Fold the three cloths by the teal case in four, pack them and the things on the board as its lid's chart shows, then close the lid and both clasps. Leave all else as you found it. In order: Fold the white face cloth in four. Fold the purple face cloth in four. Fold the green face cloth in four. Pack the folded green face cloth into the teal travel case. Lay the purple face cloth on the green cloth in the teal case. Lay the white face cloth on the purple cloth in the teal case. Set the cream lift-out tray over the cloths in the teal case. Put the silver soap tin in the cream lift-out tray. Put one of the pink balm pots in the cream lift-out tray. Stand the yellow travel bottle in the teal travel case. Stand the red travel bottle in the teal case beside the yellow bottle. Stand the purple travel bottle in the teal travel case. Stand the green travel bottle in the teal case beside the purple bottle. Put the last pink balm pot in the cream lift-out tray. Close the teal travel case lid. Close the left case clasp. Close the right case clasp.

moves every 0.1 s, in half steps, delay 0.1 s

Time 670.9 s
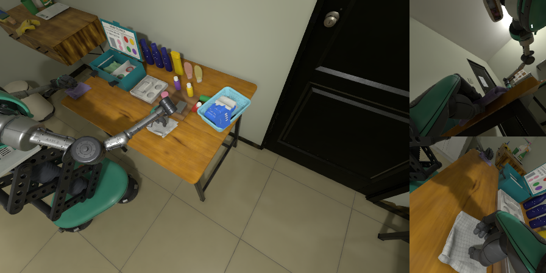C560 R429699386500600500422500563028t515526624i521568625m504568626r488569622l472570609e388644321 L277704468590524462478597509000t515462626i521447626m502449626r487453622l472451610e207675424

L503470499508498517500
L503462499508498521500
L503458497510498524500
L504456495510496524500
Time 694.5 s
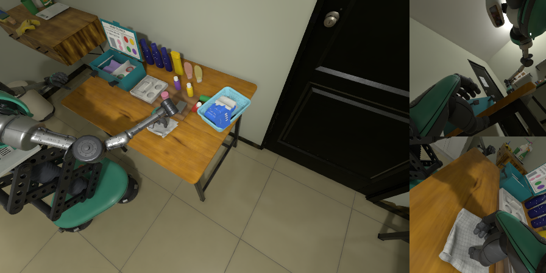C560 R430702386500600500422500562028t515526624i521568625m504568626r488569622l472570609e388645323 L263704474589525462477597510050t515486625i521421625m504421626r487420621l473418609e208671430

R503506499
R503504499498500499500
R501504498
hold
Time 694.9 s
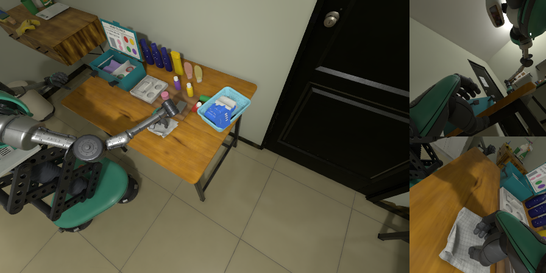C560 R431703386500600500422500562027t515526624i521568625m504568625r488569622l472570609e388646324 L263704474589525462477597510050t515486625i521421625m504421626r487420621l473418609e208671430

Rt500499500
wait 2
R496502500
R488502503t500498501
R476502510i501500501
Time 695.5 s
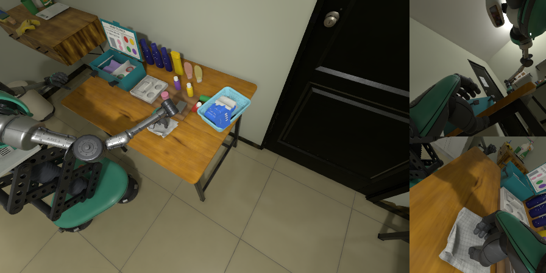C560 R430703386500600499422501562028t515525624i521568625m504568625r488569622l472570609e388646323 L263704474589525462477597510050t515486625i521421625m504421626r487420621l473418609e208671430

R465502516
R456502516501502503500m500501500
R454502517t500501500i500501500
R454504517t501502499
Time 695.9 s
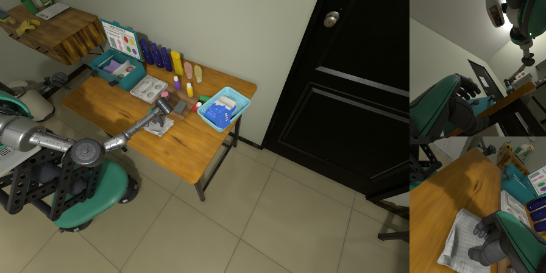C560 R423703389500600500422500563029t515523625i522567626m504568625r488569622l472570609e387646320 L263704474589525462477597510050t515486625i521421625m504421626r487420621l473418609e208671430

R455502520i500502500
R455502520500502500500
R455502520t501502500
R453502519502502501500i499502500
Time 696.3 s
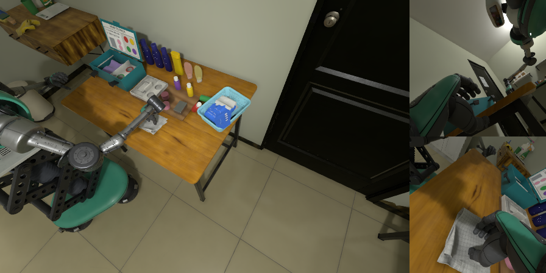C560 R413703393500600499423501564028t515525624i521568625m504568625r488569622l472570609e385647315 L263704474589525462477597510050t515486625i521421625m504421626r487420621l473418609e208671430

R453502519
R455502520
R455502520i500501500
R455502520499502502500
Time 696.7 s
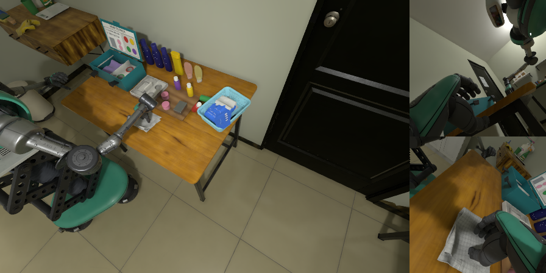C560 R405703397500600500423500564029t515525624i520569625m504569625r488569622l472570609e384648313 L263704474589525462477597510050t515486625i521421625m504421626r487420621l473418609e208671430

R455502520
R455502520502502501500t500502500
R455502520502502501500i501500500
R454502522
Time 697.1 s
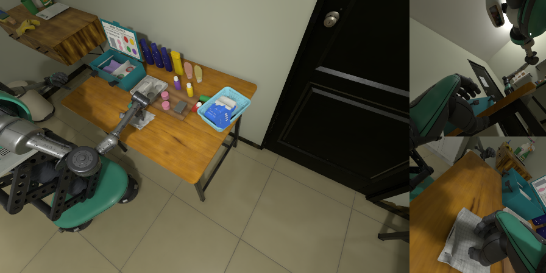C560 R396703401500600500424500565028t515525624i521569625m504569625r488569622l472570609e383649313 L263704474589525462477597510050t515486625i521421625m504421626r487420621l473418609e208671430

R454502522499502502500
R454502522
R455502520502502501500
R457502519
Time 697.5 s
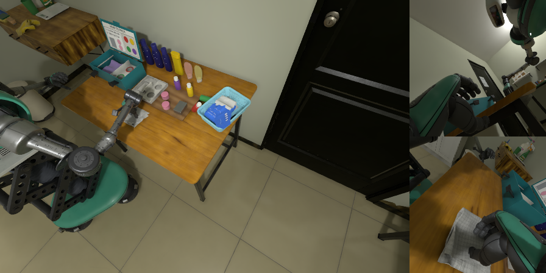C560 R385703406500600500425500566028t515526625i522569625m504569625r488569622l472570609e382651313 L263704474589525462477597510050t515486625i521421625m504421626r487420621l473418609e208671430

R465502516t500500499i499499500
R478502510
R490502504
Rt500501500
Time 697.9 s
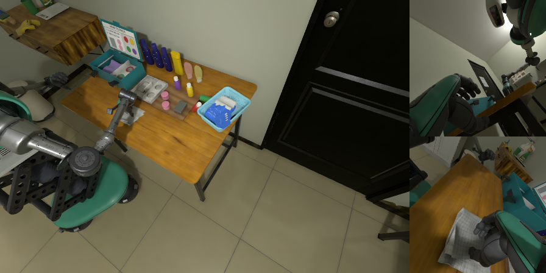C560 R381703408500600500425500566028t515525624i521568625m504569625r488569622l472570609e382653314 L263704474589525462477597510050t515486625i521421625m504421626r487420621l473418609e208671430

Ri500499500m500499500r500496500l500496500
Rt501506499i500497499r500495500l500495500
R495502502500502500500t501509498i500496499m500498499r500495500
R486502507t501507499l501497500
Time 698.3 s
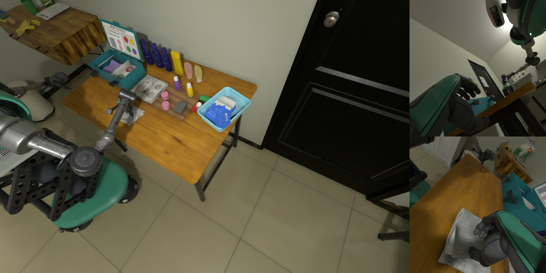C560 R380703408500600500425500567022t515529623i521565624m504567625r488564622l472566609e382653314 L263704474589525462477597510050t515486625i521421625m504421626r487420621l473418609e208671430

R475502513t500502500i500499500m500499500r500498500
R464500519t500499501i500501501
R458500523500502500500t500498501r500499500l500499500
R452502525m500499501r500498500l500498500
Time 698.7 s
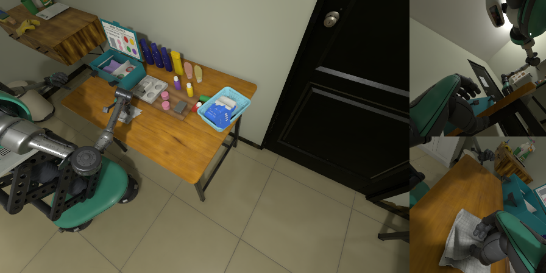C560 R375703411500600500426500567020t515530623i521564625m504566625r488562622l473564609e381654315 L263704474589525462477597510050t515486625i521421625m504421626r487420621l473418609e208671430

R452502525500502500500
R452502525m500499500r500498500l500498500
R452502525500502500500i501500500
R452502525r500499500
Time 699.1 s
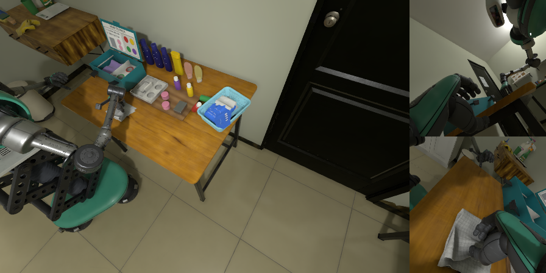C560 R364703417500600500427500568021t515529624i521564625m504565625r488560622l473562609e379658320 L263704474589525462477597510050t515486625i521421625m504421626r487420621l473418609e208671430

R453502524499502502500
R453502524
R454502526500502500500t501500500
R454502526
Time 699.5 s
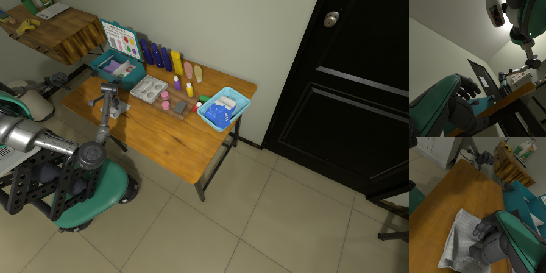C560 R355703421500600499428500569021t515529624i521564625m504565625r488560622l473562609e378661324 L263704474589525462477597510050t515486625i521421625m504421626r487420621l473418609e208671430

R452502525502502501500
R452502525
R452502525500502500500
R454502526500502500500t500501500
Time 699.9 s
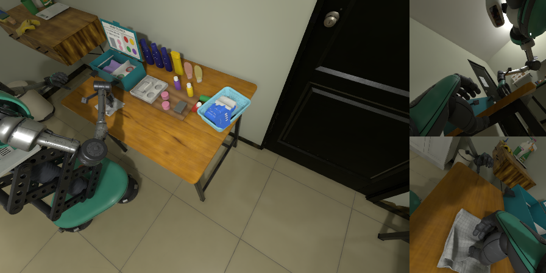C560 R346703427500600500428500570021t515528624i521564625m504565625r488560622l473562609e375665330 L263704474589525462477597510050t515486625i521421625m504421626r487420621l473418609e208671430

R454502526
R455502524500502500500
R453502524
R452502525502502501500
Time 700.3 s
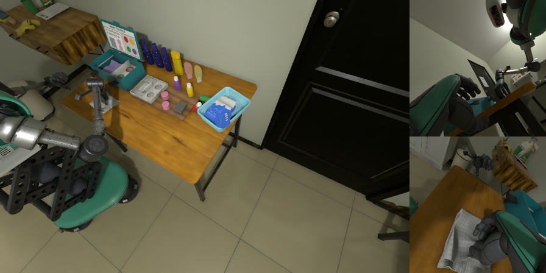C560 R337703432501600499429501571022t515528624i521564625m504565625r488560622l473562609e372668336 L263704474589525462477597510050t515486625i521421625m504421626r487420621l473418609e208671430

R454502526
R454502526500502500500
R454502526499502502500
R454502526
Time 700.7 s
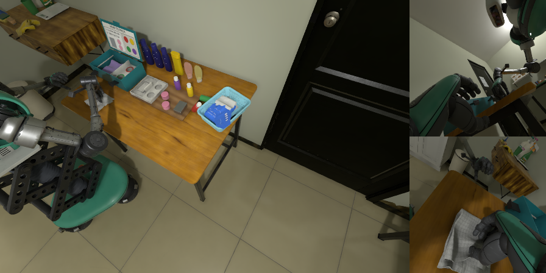C560 R326703438500600499430501572021t515528624i521564625m504565625r488560622l473562609e367672345 L263704474589525462477597510050t515486625i521421625m504421626r487420621l473418609e208671430

R454502526500502500500
R454502526
R454502526502502501500
R454502526502502501500
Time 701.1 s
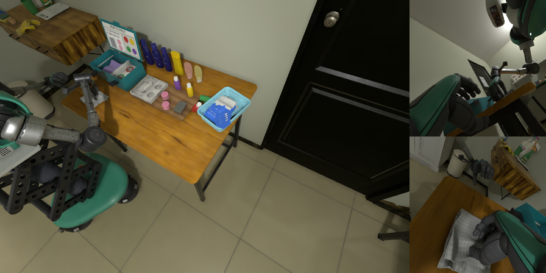C560 R316703444500600499431501572021t515528624i521564625m504565625r488560622l473562609e362674352 L263704474589525462477597510050t515486625i521421625m504421626r487420621l473418609e208671430

R454502526
R454502526500502500500
R454502526
R454502526
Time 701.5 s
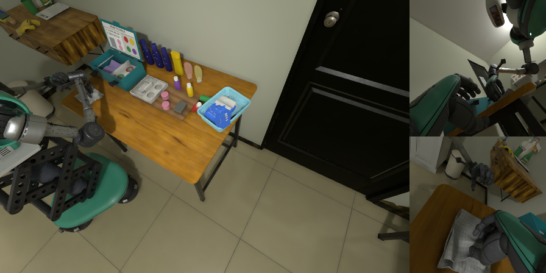C560 R308703448500600499432501573021t515528624i521564625m504565625r488560622l473562609e358675357 L263704474589525462477597510050t515486625i521421625m504421626r487420621l473418609e208671430

R454502526502502501500
R454502526
R454502526
R456502527500502500500
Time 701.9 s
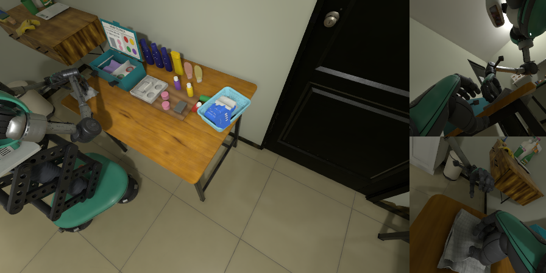C560 R298703454500600500432500574021t515528624i521564625m504565625r488560622l473562609e352675364 L263704474589525462477597510050t515486625i521421625m504421626r487420621l473418609e208671430

R456502527
R454502526500502500500
R459502524
R468502519502502501500
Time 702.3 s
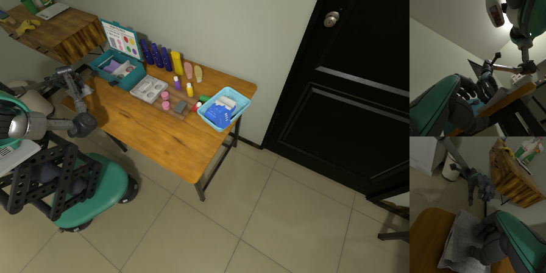C560 R289703459500600499433501575021t515528624i521564625m504565625r488560622l473562609e346674371 L263704474589525462477597510050t515486625i521421625m504421626r487420621l473418609e208671430

R479502513
hold
R497502501
R500502500
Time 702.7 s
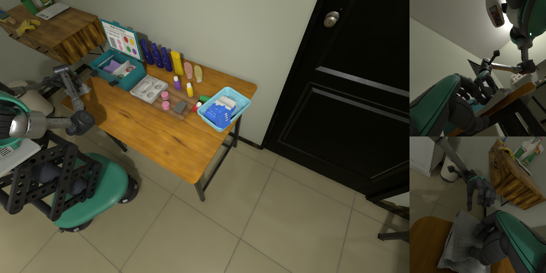C560 R285703461500600500434500575021t515528624i521564625m504565625r488560622l473562609e342673374 L263704474589525462477597510050t515486625i521421625m504421626r487420621l473418609e208671430

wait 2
R503484499501500503500 L503500499t500495500i500505500m500505500r500505500l500504500
R503466497503500503500 Lt500491499i500504500m500503499l500505500
R508448497505502504500e519492502 L506500496t500498500i500502500m500502500r500502500l500501500
R513442490507502505500t500497500i500504500m500504500r500509500l500508500e536484502 L509500495t500496500i500502500m500502500r500501500l500502500
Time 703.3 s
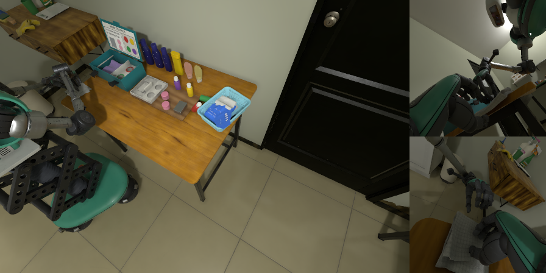C560 R285700461499600501434499575021t515528624i521564625m504565625r488560622l473562609e343673374 L263704474589525462477597510043t515482624i521424625m504424625r487424621l473422609e208671430

R526448480507500505500e551482491 L509500495t500501500i500501500m499500500l500499500
R521470481l500507500e539488490 L506500496t500495499i500503499m500502499r500501500l500502500
R511490489499500502500 Lt500501500i500501500m500501500l500501500
R501500498
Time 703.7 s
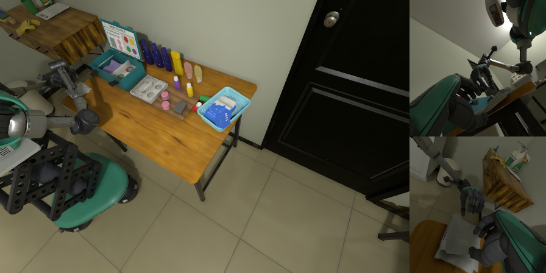C560 R289690459496600505434494575027t515526624i521568625m504568625r488568622l472569610e351670373 L265704473589525462477597510039t515479624i521426625m504425625r487425621l472422609e208672429

hold
R503496497 L500500500
R514492487502500501500 L503500497t500501500
R527484477 L506500496
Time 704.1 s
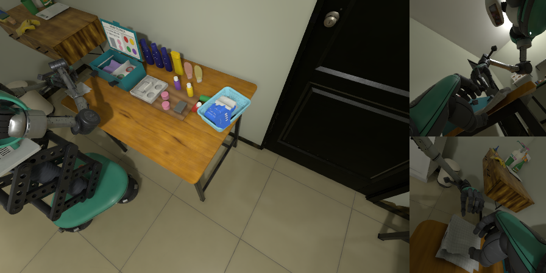C560 R289690458496600504435494575028t515526624i521568625m504569625r488569622l472570610e351670372 L265704473589525462477597509039t515480624i521426625m504426625r487425621l472423609e208672429

R541476465504500502500 L506500496
R553472457503500503500 L508500497
R560470456503500503500 L508500497
R562470457503500503500 L510500496
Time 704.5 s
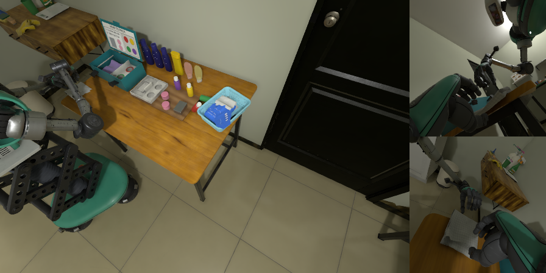C560 R297685452495600507435491575028t515526624i521568625m504569625r488569622l472570610e358671366 L266704473589524462477597509040t515481624i521426625m504426625r487425621l472423609e208672429

R564470462504502502500 L510500496
R563470464503504503500 L509502495
R565468465503504503500 L508502497
R565470465505504504500 L509500495
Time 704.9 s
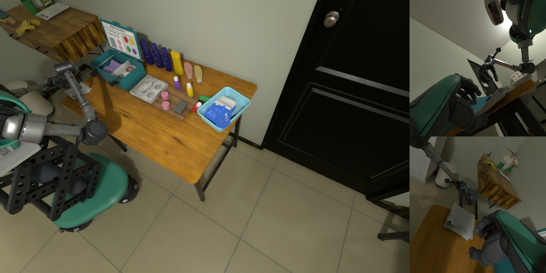C560 R310679444492599510436488576028t515526624i521568625m504569625r488569622l472570610e366669355 L268704472589525462477597510040t515481624i521426625m504426625r487425621l472423609e208673428

R567470465506504502500 L509500495
R567470465503504503500 L509500495
R567470465503504503500 L508500497
R567472465503504503500 L509500495
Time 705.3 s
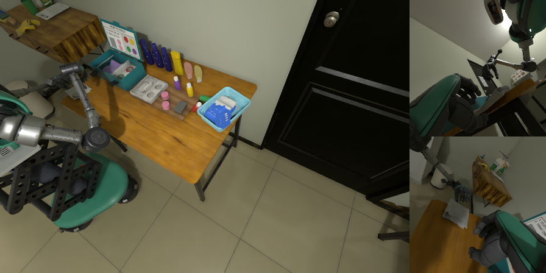C560 R326672436490599514439483578028t515526624i521568625m504569625r488569622l472570610e375665340 L270705471589525462477597510040t515481624i521426625m504426625r487425621l472423609e209674427

R567476465503504503500 L509500495
R569478466503506503500 L509500495
R568480468503506503500 L508500497
R570482469504506502500 L509500495
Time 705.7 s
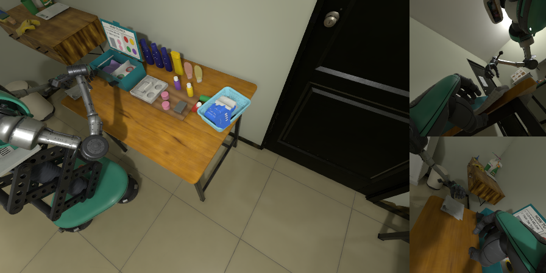C560 R340667429488598517443479579028t515526624i521568625m504569625r488569622l472570610e380660328 L272705470589524462477597509040t515481624i521426625m504426625r487425621l472423609e209674426

R571484471504506502500e504484450 L509500495
R572484474506506502500 L509500495
R574484475503506503500 L508500497
R575484477503506503500 L509500495
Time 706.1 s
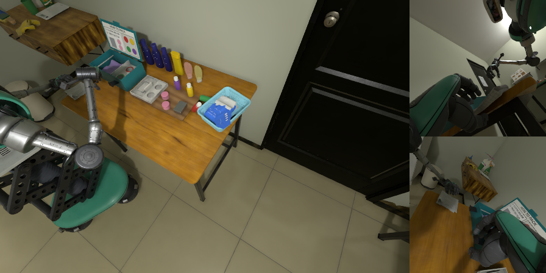C560 R353664424487597521446476581028t515526624i521568625m504569625r488569622l472570610e380657320 L273705469589525462477597509040t515481624i521426625m504426625r487425621l472423609e209675425

R576486480504506502500 L509498495
R578488481504506502500 L509498495
R578490481504506502500 L508498497
R574490484504506502500 L508500497
